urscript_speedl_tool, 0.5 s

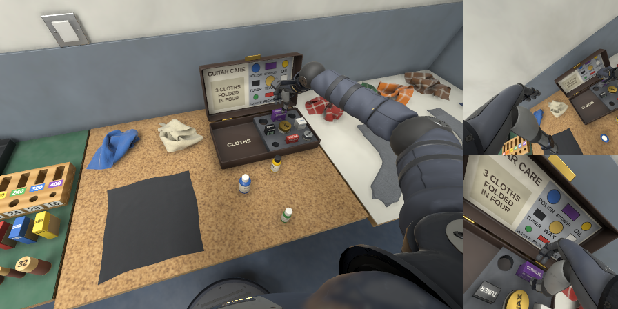R 195 519 652, 0 100 2, -23 -2 97, 38, tips 16 20 124, 24 73 125, 7 73 125, -10 40 66, -21 39 60. L -47 67 382, 0 100 0, 31 0 -95, 96, tips 15 12 123, 21 -106 124, 4 -106 125, -13 -107 122, -28 -104 102. Base. Head -18 52. Camera 624, 0 79 62, 100 0 0

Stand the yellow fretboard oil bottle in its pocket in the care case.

speedl(in_tool([0.064, -0.153, -0.031, 0.01, 0.00, 0.04]), a=5) # right
rq_move(145) # right
set_thumb([-0.002, -0.001, 0.000]) # right
set_index([0.000, 0.002, 0.000]) # right
set_middle([0.000, 0.004, 0.000]) # right
set_ring([0.000, 0.000, 0.000]) # right
set_little([0.000, 0.000, 0.000]) # right
speedl(in_tool([0.000, 0.000, 0.000, 0.00, 0.00, 0.00]), a=5) # left
rq_move(0) # left
set_thumb([0.000, 0.000, 0.000]) # left
set_index([0.000, 0.000, 0.000]) # left
set_middle([0.000, 0.000, 0.000]) # left
set_ring([0.000, 0.000, 0.000]) # left
set_little([0.000, 0.000, 0.000]) # left
set_base([0.000, 0.000, 0.000])
set_head([0.00, 0.00])
